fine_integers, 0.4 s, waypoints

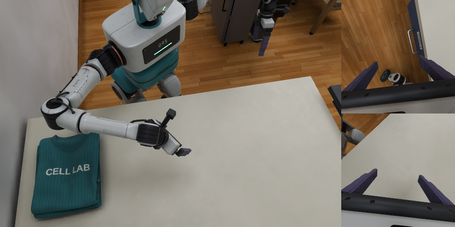R 463 -216 990, -1 42 -91, 100 1 0, 128. L 345 478 911, 18 -11 -98, 74 -63 21, 128. Base. Camera 715 -446 1871, -35 29 -89, 67 74 -2
46346,-21577,99047,-19660,-19882,-4344,12784,34468,47777,91148,26825,12435,1700,12800,0,0,0

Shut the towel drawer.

done
